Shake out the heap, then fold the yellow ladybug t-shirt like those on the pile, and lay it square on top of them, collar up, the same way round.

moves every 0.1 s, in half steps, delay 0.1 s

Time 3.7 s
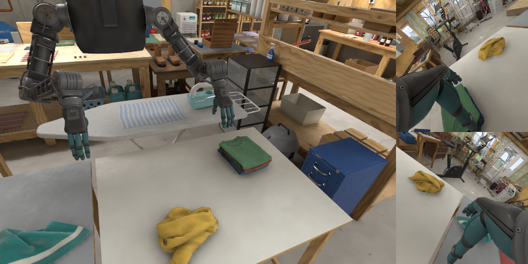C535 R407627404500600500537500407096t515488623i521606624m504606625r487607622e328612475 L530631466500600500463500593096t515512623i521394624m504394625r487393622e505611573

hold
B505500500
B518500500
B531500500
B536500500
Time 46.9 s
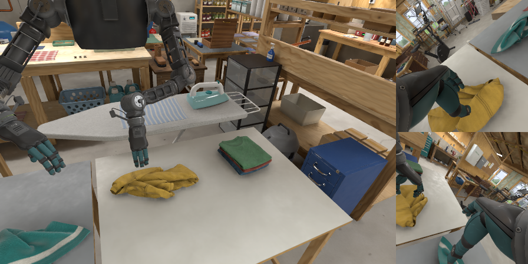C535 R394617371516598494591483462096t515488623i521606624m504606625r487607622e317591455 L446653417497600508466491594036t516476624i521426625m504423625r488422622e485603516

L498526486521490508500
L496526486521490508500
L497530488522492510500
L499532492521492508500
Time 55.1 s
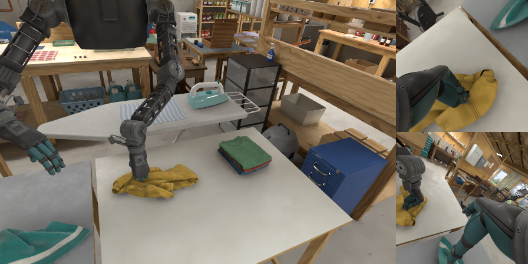C535 R394617371516598494591483462096t515488623i521606624m504606625r487607622e317591455 L444674415481591537459459581000t514461625i521451625m503453626r487453622e474594500

hold
L499494503497502499500
L501488506495502498500
L502484510492502497500
L504478514489504496500
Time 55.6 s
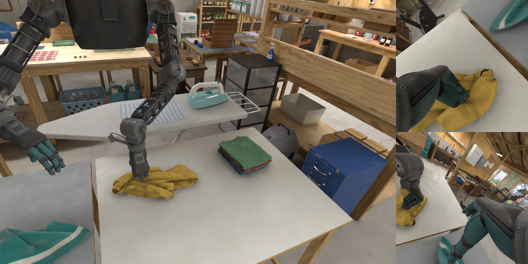C535 R394617371516598494591483462096t515488623i521606624m504606625r487607622e317591455 L444672416483593534459462583000t514461625i521451625m503453626r487453622e477596503

L503472516489506494500
L502468521486506493500
L502466521484506494500
L504468520486506493500
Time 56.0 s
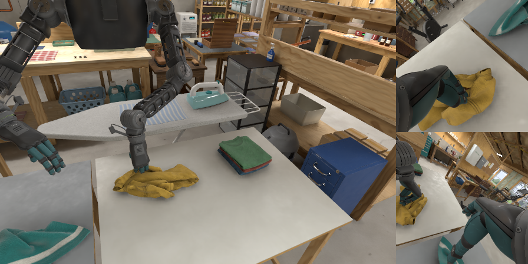C535 R394617371516598494591483462096t515488623i521606624m504606625r487607622e317591455 L445666419488596525461473588000t514461625i521451625m503453626r487453622e485599509

L505470517488504492500
L502474514489504494500
L501480513492504497500
L502486510495502498500
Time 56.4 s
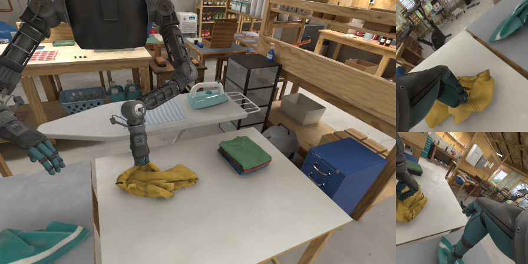C535 R394617371516598494591483462096t515488623i521606624m504606625r487607622e317591455 L446661422493598518463481591000t514461625i521451625m503453626r487453622e489600513

L502492504
hold
hold
hold
hold
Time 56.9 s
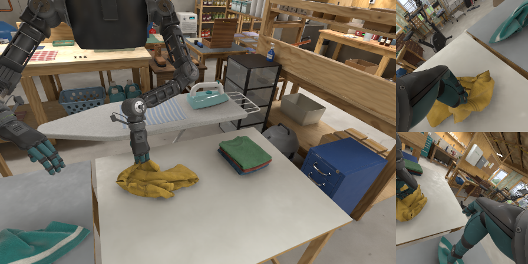C535 R394617371516598494591483462096t515488623i521606624m504606625r487607622e317591455 L446659423494598516463482591000t514461625i521451625m503453626r487453622e491600514

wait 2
Le514484492
L500500500498502501500e524470481
L502498499e531460476
L500500500500500500500e527460473
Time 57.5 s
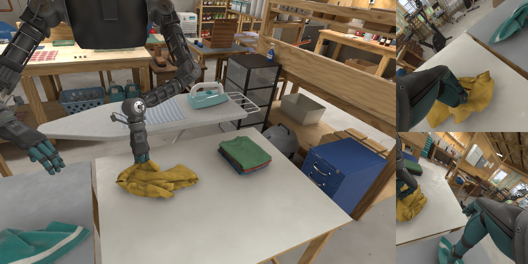C535 R394617371516598493591483462096t515488623i521606624m504606625r487607622e317591455 L446659423494599516464483592000t514461625i521451625m503453626r487453622e493597513

Le522458471
Le518464477
L502498499
hold
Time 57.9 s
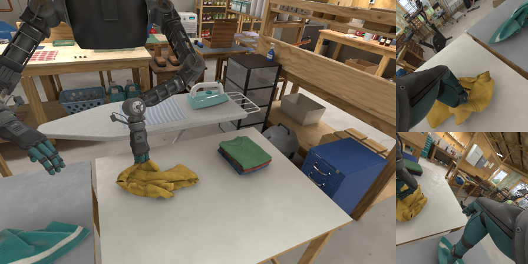C535 R394617371516598494591483462096t515488623i521606624m504606625r487607622e317591455 L446659423494599516463483591000t514461625i521451625m503453626r487453622e498588507

hold
hold
hold
L499502507498504501500
L497502514496508500500
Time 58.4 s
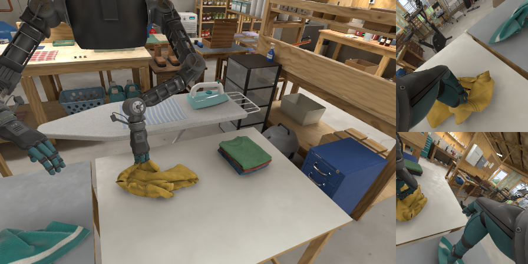C535 R394617371516598494591483462096t515488623i521606624m504606625r487607622e317591455 L446659423494599516464483592000t514461625i521451625m503453626r487453622e499588507

L495504524493514499500
L494506531493520499500
L494508537491524500500
L494508542490528498500
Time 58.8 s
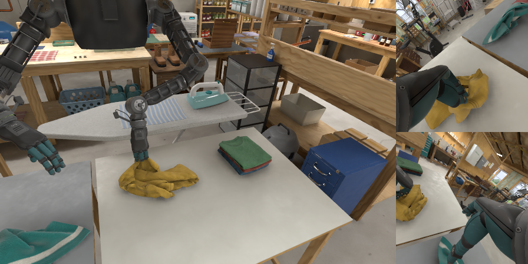C535 R394617371516598494591483462096t515488623i521606624m504606625r487607622e317591455 L445661429496599511476488596000t515461625i521451625m503453626r487453622e504589512

L493510544488528498500e533496531
L490508543488528498500
L491508541488526498500
L492508536491524500500
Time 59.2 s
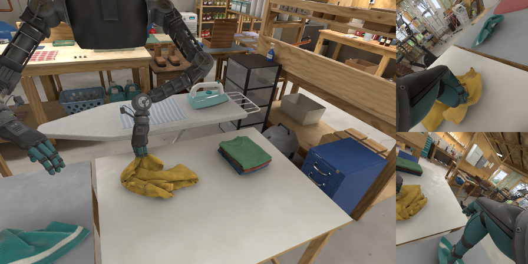C535 R394617371516598494591482462096t515488623i521606624m504606625r487607622e317591455 L443662437499600504494496600000t515461625i521451625m503453626r487453622e509588517

L494506527494518501500
L497502519496512500500
hold
L499502503500502500500
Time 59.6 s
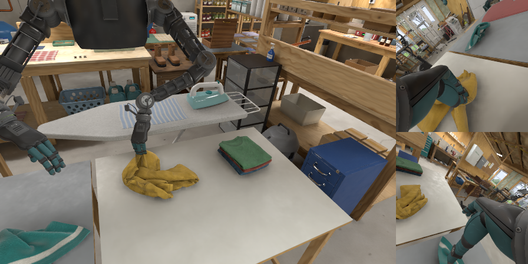C535 R394617371516598494591483462096t515488623i521606624m504606625r487607622e317591455 L442663442500600500505501600000t515461625i521451625m503453626r487453622e512588522

hold
L500500500
hold
L499500498 B500499501
L497500497500502500500 B500500504
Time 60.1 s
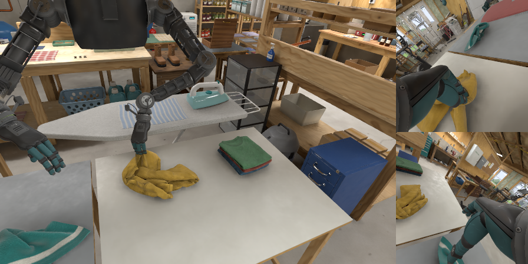C535 R394617371516598494591483462096t515488623i521606624m504606625r487607622e317591455 L442663442500600500505500600000t515461625i521451625m503453626r487453622e512588522

L489500494500504500500 B500500507
L489500496 B500500510
L481500491500504500500 B500500512
L478498490500506500500 B500500514
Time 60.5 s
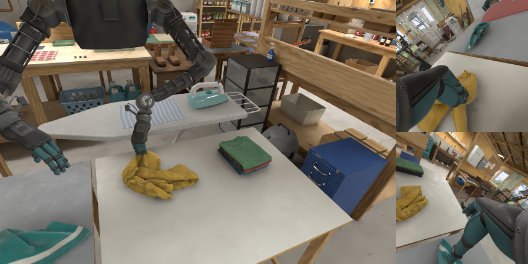C535 R398617371516598494592483464096t515488623i521606624m504606625r487607622e319591453 L442663442500600500505500600000t515461625i521451625m503453626r487453622e511589524

L478498490500508500500 B500500516
L474500490500508500500 B500500519
L469500489500508500500e483498477 B500500521
L466500486500510500500 B500500522
